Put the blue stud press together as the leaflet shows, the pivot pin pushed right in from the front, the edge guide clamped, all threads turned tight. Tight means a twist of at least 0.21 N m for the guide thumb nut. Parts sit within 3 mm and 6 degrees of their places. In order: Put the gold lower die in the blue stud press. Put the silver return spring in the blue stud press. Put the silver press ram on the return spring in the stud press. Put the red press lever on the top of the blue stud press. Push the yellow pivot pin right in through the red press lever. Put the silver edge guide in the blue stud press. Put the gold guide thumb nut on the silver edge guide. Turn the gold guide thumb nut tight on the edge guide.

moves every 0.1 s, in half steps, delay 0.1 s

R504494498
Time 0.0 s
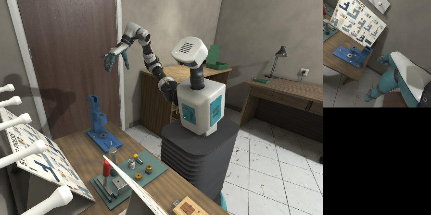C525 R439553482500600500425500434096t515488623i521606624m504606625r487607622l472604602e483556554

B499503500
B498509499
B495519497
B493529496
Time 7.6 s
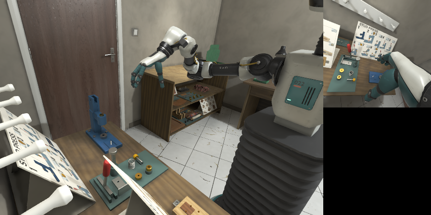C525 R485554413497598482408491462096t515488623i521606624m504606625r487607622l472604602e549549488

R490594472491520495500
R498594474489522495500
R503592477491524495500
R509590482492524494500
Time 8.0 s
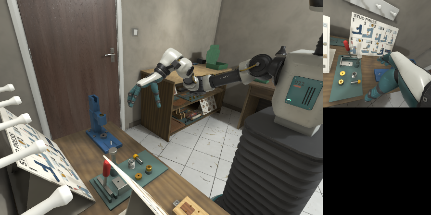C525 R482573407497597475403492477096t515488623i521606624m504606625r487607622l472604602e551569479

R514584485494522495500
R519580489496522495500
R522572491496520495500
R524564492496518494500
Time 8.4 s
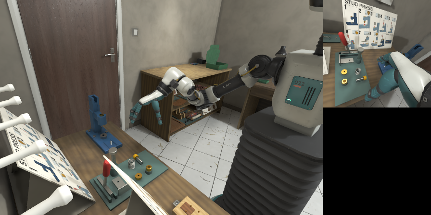C525 R485591404497596471400495492096t515488623i521606624m504606625r487607622l472604602e559586470

R523558494496518494500
R522550496498516495500
R521542498499514497500
R521532498499512497500
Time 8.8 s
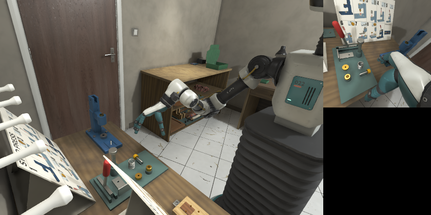C525 R489602403497595470400499504096t515488623i521606624m504606625r487607622l472604602e568596464

R517524497499510497500
R513514497
R507508499
R504502500500500500500
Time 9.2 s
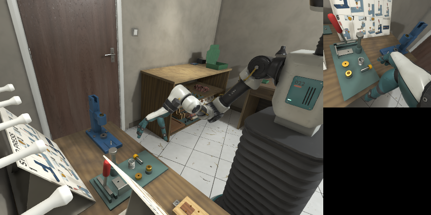C525 R492607403497595469400500510096t515488623i521606624m504606625r487607622l472604602e573600460

hold
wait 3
R504494497
R504492497
R504492497
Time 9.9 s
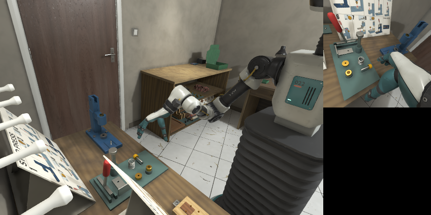C525 R492608403497595469401500510096t515488623i521606624m504606625r487607622l472604602e574600461

hold
hold
E499500
E483504
E455510
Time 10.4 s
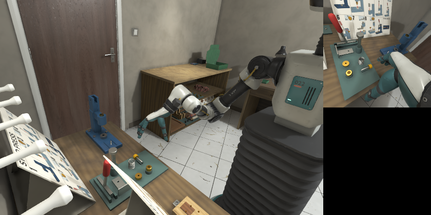C525 R492607403497595469400500510096t515488623i521606624m504606625r487607622l472604602e574600460

E423518
E403522
E404522
E428516
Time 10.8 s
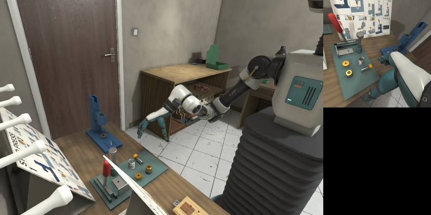C525 R492607403497595469400500510096t515488623i521606624m504606625r487607622l472604602e574600460

hold
hold
hold
hold
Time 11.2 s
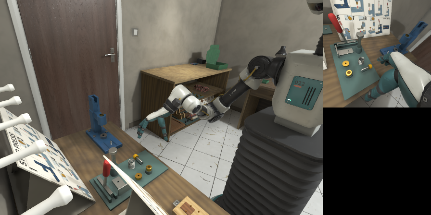C525 R492607403497595469400500510096t515488623i521606624m504606625r487607622l472604602e574600460

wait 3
Rm500498500
Ri498500500m500481499r500489501l500498501
Ri496500500m500456485r500458494l502476507
Ri495500500m502444462r502436467l506446496
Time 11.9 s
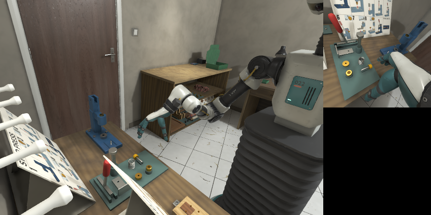C525 R492607403497595469400500510096t515488623i521606624m504601625r488605622l472604602e574600460

Rm502458456r503448447l507438468
Ri498500500m502481468r502477454l504461454
Rr501497475l502488462
Rm500499493r500500493
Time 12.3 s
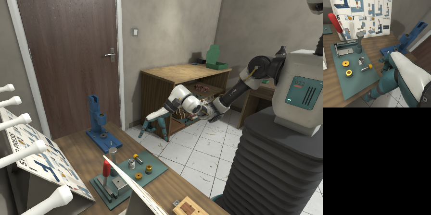C525 R492607403497595469401500510071t515488623i516604624m506544582r490540574l478538577e574600460

Rt500501500i500499500m500500495r500500497
R502498496t500512501i500489501l500500498
R502502490496500500500t500512501r500500499
R502506484494502500500t500515501i500485501
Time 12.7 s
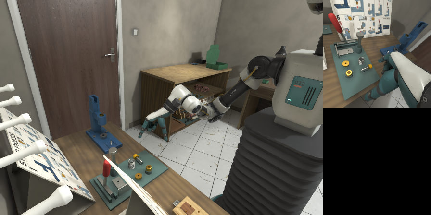C525 R492607403497595469400500510067t515491624i516602625m506544574r490540567l479539561e574601460

R502508482494502500500t500513500i500486500
R502508480494500500500t500513500i500486500
R499508478492500502500t500513500i500488500
R499510476490500502500t500512500i500489500
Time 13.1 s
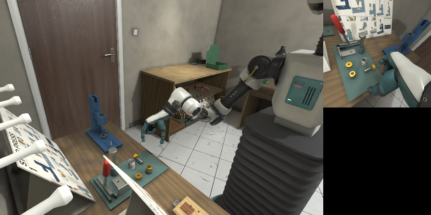C525 R492609399497594465401501511040t515509624i516583625m506544574r490540566l478539560e575602456

R501512474490500502500t500504500i500496500
R501512474490500500500t501516497i501484497m500500498r500500498l501500498
R501512474490500500500t500502500i499498500m501500500r500501500l501500500
R499512474490500500500i500499500m500500501r500500501
